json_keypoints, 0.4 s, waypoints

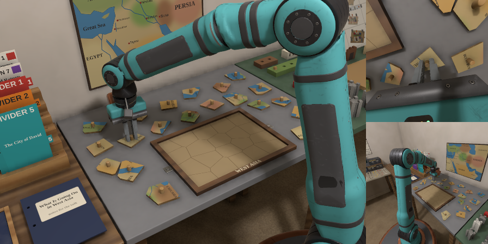R 449 514 21, 0 0 -100, -34 94 0, 14. Camera -534 419 702, 83 -6 -55, -11 -99 -6
{"arm": {"points": [449.6, 514.0, 140.6, 455.2, 498.0, 20.6, 443.5, 529.9, 20.6]}}

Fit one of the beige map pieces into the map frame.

{"arm": {"points": [448.5, 513.5, 160.3, 452.2, 504.2, 40.3, 445.3, 523.0, 40.3]}}
